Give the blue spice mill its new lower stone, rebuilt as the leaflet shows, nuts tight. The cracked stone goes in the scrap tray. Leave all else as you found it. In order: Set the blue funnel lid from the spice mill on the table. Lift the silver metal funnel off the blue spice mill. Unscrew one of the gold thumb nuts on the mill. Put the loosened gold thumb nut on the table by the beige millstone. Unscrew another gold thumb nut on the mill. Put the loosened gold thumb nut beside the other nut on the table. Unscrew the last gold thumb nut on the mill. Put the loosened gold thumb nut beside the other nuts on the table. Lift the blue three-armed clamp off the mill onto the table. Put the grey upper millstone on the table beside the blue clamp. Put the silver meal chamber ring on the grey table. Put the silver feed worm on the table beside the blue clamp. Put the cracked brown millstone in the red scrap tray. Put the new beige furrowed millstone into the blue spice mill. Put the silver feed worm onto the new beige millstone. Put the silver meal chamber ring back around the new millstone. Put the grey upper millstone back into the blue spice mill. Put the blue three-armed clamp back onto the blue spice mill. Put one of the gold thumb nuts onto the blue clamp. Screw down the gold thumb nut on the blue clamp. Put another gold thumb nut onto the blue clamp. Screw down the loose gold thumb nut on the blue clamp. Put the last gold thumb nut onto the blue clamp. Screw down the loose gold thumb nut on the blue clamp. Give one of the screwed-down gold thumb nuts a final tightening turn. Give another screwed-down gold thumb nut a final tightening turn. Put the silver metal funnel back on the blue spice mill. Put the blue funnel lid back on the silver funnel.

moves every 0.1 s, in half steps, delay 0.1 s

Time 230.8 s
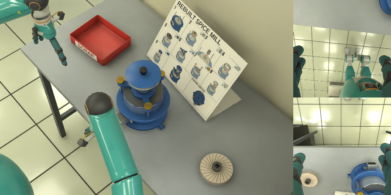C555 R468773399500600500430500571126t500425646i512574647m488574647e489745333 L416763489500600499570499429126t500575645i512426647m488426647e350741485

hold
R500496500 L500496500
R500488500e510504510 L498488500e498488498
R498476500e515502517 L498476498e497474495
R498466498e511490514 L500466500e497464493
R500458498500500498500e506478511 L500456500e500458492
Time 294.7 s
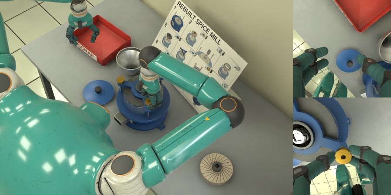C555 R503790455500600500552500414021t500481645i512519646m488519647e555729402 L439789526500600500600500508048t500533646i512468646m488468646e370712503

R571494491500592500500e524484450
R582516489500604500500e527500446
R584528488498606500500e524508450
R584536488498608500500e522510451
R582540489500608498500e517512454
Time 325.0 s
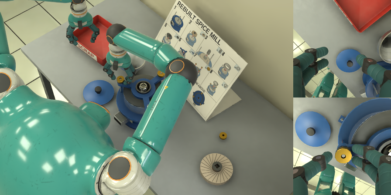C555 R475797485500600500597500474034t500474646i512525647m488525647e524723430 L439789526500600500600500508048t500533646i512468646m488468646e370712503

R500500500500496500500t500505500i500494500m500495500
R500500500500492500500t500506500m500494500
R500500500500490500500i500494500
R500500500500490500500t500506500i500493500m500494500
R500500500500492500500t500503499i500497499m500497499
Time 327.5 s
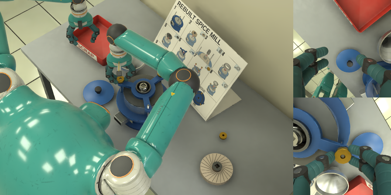C555 R475797485501600500402501482021t500480646i512518647m488518646e527734430 L439789526500600500600500508048t500533646i512468646m488468646e370712504

R498498502500390500500e498502500
R498498502500392500500
R498498502500390500500
R498498500500388502500e502504500
R498498500500390502500
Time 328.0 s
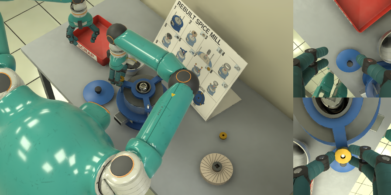C555 R475797485501600500457500410021t500480646i512519647m488518646e527736431 L439789526500600500600500508048t500533646i512468646m488468646e370712503

R498498500500390500500
R498498500500398500500e498500500
R500498500500436500500
hold
hold
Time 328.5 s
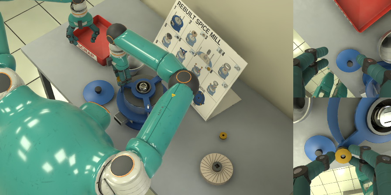C555 R475797485500600500553500415021t500480646i512519647m488518646e527736431 L439789526500600500600500508048t500533646i512468646m488468646e370712503

R500498500500500500500
Rt500511496i500492498m500493498
R500498500500504500500t500504499i500497499m500497499
R500498500500510500500t500499500i500501500m500501500
R500500500500516500500t500498500i500502500m500502500
R500500500500528500500t500497500i500503500m500503500
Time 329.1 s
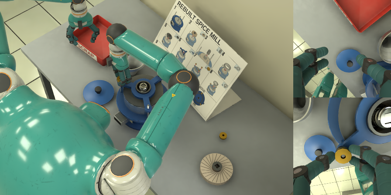C555 R475797485500600500551500414023t500480646i512520647m488520647e527736431 L439789526500600500600500508048t500533646i512468646m488468646e370712503

R500500500500560500500t500496500i500504500m500504500
R500500500500592500500
R502500498500604500500e500492498
R502500498500606500500
R500500500500608500500
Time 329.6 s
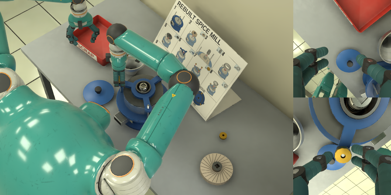C555 R475797485500600500489500401032t500475646i512524647m488524647e527736430 L439789526500600500600500508048t500533646i512468646m488468646e370712503

R500502500498608500500e500494502
R500500500498606500500
R500498500500606500500
R500498498500608500500e500490498
R500500498500606500500
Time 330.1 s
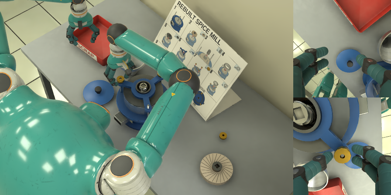C555 R475797485500600500409500458033t500475646i512525647m488524647e527735430 L439789526500600500600500508048t500533646i512468646m488468646e370712504

R500500498500606498500
R500500500500606500500e498490500
R500500500500608500500
R500500500500608500500
R498500498498606500500e498490502
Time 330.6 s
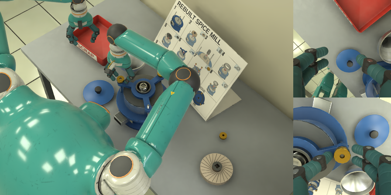C555 R475797485500600500417500555033t500475646i512525647m488524647e527732430 L439789526500600500600500508048t500533646i512468646m488468646e370712503

R498498500498606500500
R500500500500606500500
R500500500500608500500e498488498
R500500500500608500500
R498498500500608498500
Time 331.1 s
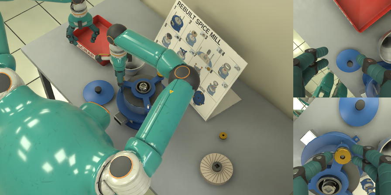C555 R475797484500600500503500600033t500475646i512525647m488525647e526729430 L439789526500600500600500508048t500533646i512468646m488468646e370712503

R498502500500608500500e496486501
R500500502500606500500
R502498500500606500500
R500500500500608500500
R500500502500608500500e492482500
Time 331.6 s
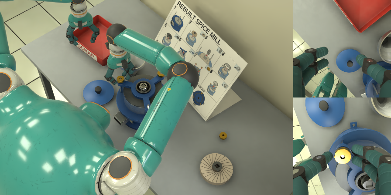C555 R475797484500600500582500558033t500475646i512525647m488525647e525726430 L439789526500600500600500508048t500533646i512468646m488468646e370712504

R500500502500600500500
R500500500500562500500
R500500500498520500500
hold
hold
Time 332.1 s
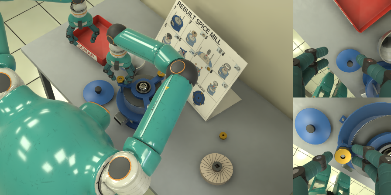C555 R475797485500600500598500483033t500475646i512525647m488525647e524723430 L439789526500600500600500508048t500533646i512468646m488468646e370712504

R500500498500496500500t500505500i500495500m500495500
R500500498500492500500t500506500i500494500m500494500
R500500498500490500500t500506500i500494500
R500500500500490500500t500506500i500494500m500494500
R500500500500492500500t500501499i500498499m500494499
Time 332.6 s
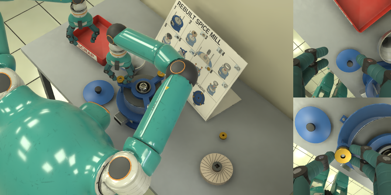C555 R475797484500600500599500487024t500479646i512520647m488520647e524723430 L439789526500600500600500508048t500533646i512468646m488468646e370712503

R500502500500484500500t500505498i500496498m500497498
R500502500502448500500t500510496i500492497m500494497
R500500500502412500500t500515495i500489497m500491497
R500500500500396500500t500515495i500489497m500490497e504508501
R500498500500394500500
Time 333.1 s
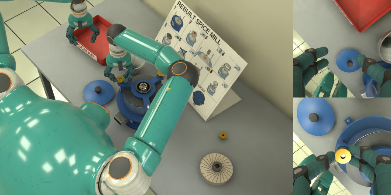C555 R475797484500600500596500527021t500481646i512519647m488518646e525726430 L439789526500600500600500508048t500533646i512468646m488468646e370712503

R500498500500392500500i500489496
R502500500500392500500
R502500500500392500500e502508498
R500500500500390500500
R500500502500392502500
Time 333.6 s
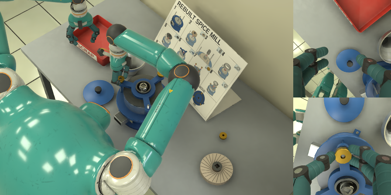C555 R475797484500600500527500596020t500481646i512518647m488518647e526729430 L439789526500600500600500508048t500533646i512468646m488468646e370712504

R500500502500392502500e504510501
R500498502500394500500
R500498502500392500500
R500500502500390500500e500508498
R500500502502392502500
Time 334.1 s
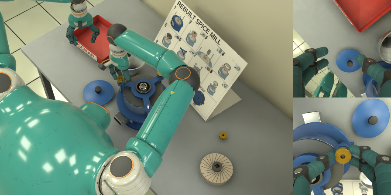C555 R475797484500600500432501573021t500481646i512518647m488518646e527732430 L439789526500600500600500508048t500533646i512468646m488468646e370712504

R498500502500392502500
R498500502500392500500e500504502
R498498502500392500500
R498498500500392500500
R498500500500390500500
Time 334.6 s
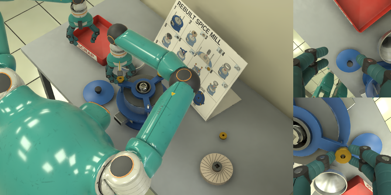C555 R475797485500600500402500479020t500481646i512518647m488518646e527734430 L439789526499600500600501508048t500533646i512468646m488468646e370712504

R498500500500392500500e500502500
R498498500500394500500
R498498500500392500500
R498500500500392502500
R500500500500392502500e500502500
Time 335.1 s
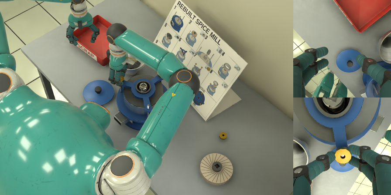C555 R475796485501600500459500409020t500481646i512518647m488518647e527736431 L439789526500600500600500508048t500533646i512468646m488468646e370712504

R500500500500392500500
R500500500500400500500
R498500500500438500500
R500500500
hold
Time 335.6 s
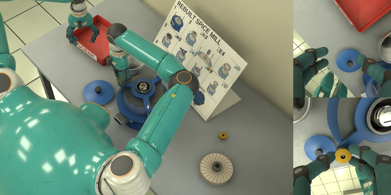C555 R475797485500600500553500415020t500481646i512518647m488518647e527737431 L439789526500600500600500508048t500533646i512468646m488468646e370712504

R500500500500500500500
hold
R500498500
R500488500
R502476498
R507460497500506500500
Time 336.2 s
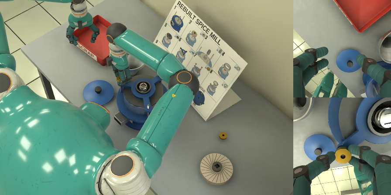C555 R475795485500600500554500416020t500481646i512518647m488518647e527737431 L439789526500600500600500508048t500533646i512468646m488468646e370712504

R516448493500518500500e512466488
R541454479500548500500e536464472
R570468465500580500500e560476454
R586484455500596500500e570486444
R588494456500600500500e567490440
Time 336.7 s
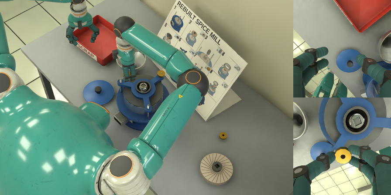C555 R481785481500600500530500405020t500481646i512518647m488518647e535729425 L439789526500600500600500508048t500533646i512468646m488468646e370712504

R588502456498602500500e561492436
R588500454498604500500e558490432
R588500454498604500500e552490429
R588502456498604500500e546492429
R588504456498604500500e540492428
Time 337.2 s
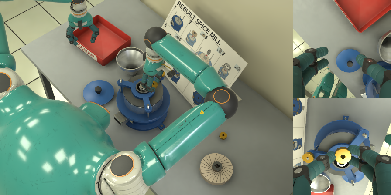C555 R509784468500600500431500428020t500481646i512518647m488518647e552727406 L439789526500600500600500508048t500533646i512468646m488468646e370712504

R586510455498600500500
R584524457500598500500
R579542460500594500500
R572556463498586500500
R565566468498578498500e517518456
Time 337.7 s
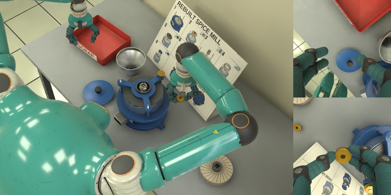C555 R532790456500600500401499515020t500481646i512518647m488518647e562728387 L439789526500600500600500508048t500533646i512468646m488468646e370712503

R559574471500572498500
R554576474500566500500
R554580474500566500500
R550580475500562498500
R543584478500554498500
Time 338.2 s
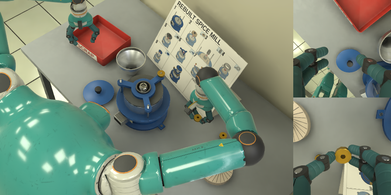C555 R549810448500600500433500575020t500481646i512518647m488518647e566736377 L439789526500600500600500508048t500533646i512468646m488468646e370712503

R534582482500542500500e504532491
R518568491500524500500
R505552497
R500528500
R500508500
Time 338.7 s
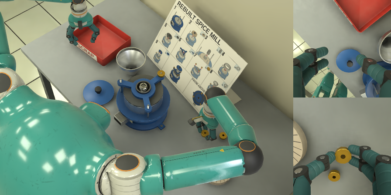C555 R556830444500600499461501592020t500481646i512518647m488518647e567745375 L439789526500600500600500508048t500533646i512468646m488468646e370712504

R500500500502500500500
hold
hold
hold
R500504500
R500508500
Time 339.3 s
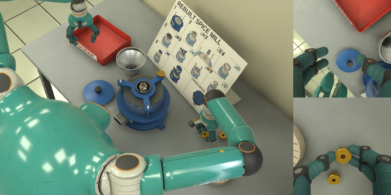C555 R556831444500600500461500592020t500481646i512518647m488518647e567745375 L439789526500600500600500508048t500533646i512468646m488468646e370712504

R500512500
R500510500
R500510500
R500510500
R500508500
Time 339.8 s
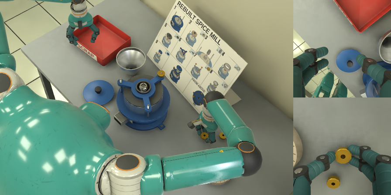C555 R556834444500600500461500592020t500481646i512518647m488518647e567747375 L439789526500600500600500508048t500533646i512468646m488468646e370712504

R500506500
R500506500
R500506500
R500500500
Rt500514494i500490497
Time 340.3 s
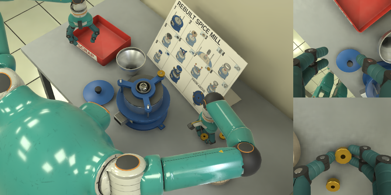C555 R557836444500600500461500592020t500481646i512518647m488518647e566748375 L439789526500600500600500508048t500533646i512468646m488468646e370712503

hold
hold
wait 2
Rt500512495i500491497m500491497
Rt500506498i500496499m500496499
Rt500499500i500501500m500501500
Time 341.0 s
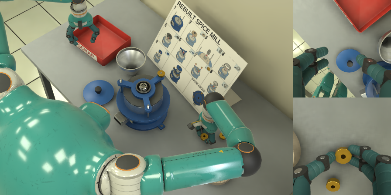C555 R557836444500600500461500592020t500481645i512519647m488518647e566748375 L439789526500600500600500508048t500533646i512468646m488468646e370712504

Rt500498500i500502500m500502500
Rt500497500i500503500m500503500
Rt500497500i500504500m500504500
Rt500494500i500506500m500506500
hold
hold
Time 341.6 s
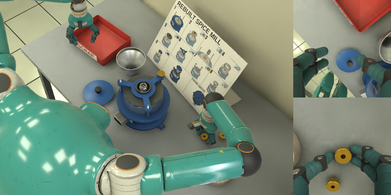C555 R557836444500600500461500592028t500477646i512523647m488522647e566748375 L439789526500600500600500508048t500533646i512468646m488468646e370712504

hold
hold
R500486500
R500464500
R497442504500506500500
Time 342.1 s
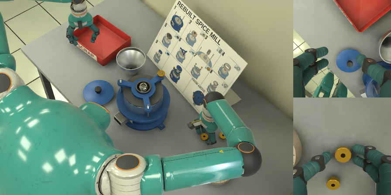C555 R556833444500600500461500592037t500473646i512527647m488526647e567747375 L439789526500600500600500508048t500533646i512468646m488468646e370712504

R492430509498516500500
R482424521498534500500
R471420535500556500500
R461422545500572500500e490464539
R456424551498582500500e484462550
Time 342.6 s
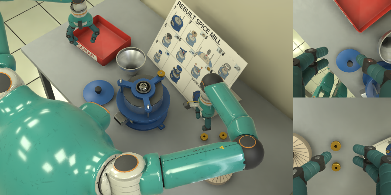C555 R551813450500600500494500600037t500473646i512527647m488526647e566739377 L439789526500600500600500508048t500533646i512468646m488468646e370712504

R454430550498584500500e482468552
R453428552500586500500e478466551
R451434554500590500500e475468556
R450436560500594500500e470468561
R447452561500598500500e465474565
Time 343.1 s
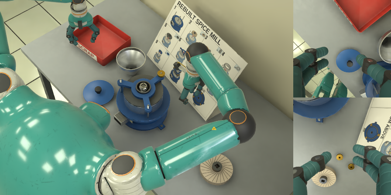C555 R538793464500600500569500572037t500473646i512527647m488526647e561729391 L439789526500600500600500508048t500533646i512468646m488468646e370712503

R445458565500602498500e459476565
R442466566500604500500e452478568
R443478564500602500500e449484565
R443486562500602498500e445488563
R443490562500602498500e442490560
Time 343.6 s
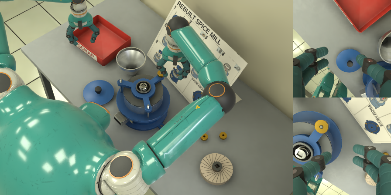C555 R522784482500600499599500483037t500473646i512527647m488526647e548723410 L439789526500600500600500508048t500533646i512468646m488468646e370712504

R458508547502576500500e457500545
R477530526502542500500
R492528511500520500500
R499514504
hold
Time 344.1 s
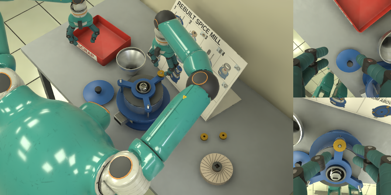C555 R514788491500600499578500438037t500473646i512527647m488526647e538724420 L439789526500600500600500508048t500533646i512468646m488468646e370712503

hold
R497516506
R496534509
R497536507
R499528504502500500500
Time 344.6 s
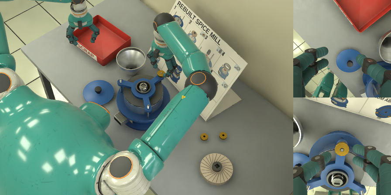C555 R514793492500600499579500438037t500473646i512527647m488526647e538726422 L439789526500600500600500508048t500533646i512468646m488468646e370712503

R500524500
R500520498
R500512500
hold
hold
